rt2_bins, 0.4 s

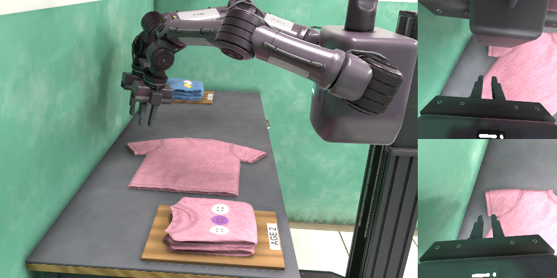R 672 -150 913, 15 8 -98, -87 -47 -17, 18. L 621 -54 913, 23 -6 -97, -86 -47 -17, 18. Base. Camera 374 1083 1317, 5 -93 -37, -100 -6 3

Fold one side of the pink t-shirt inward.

0 129 126 114 126 133 109 205 127 157 114 131 135 111 206 128 128 128
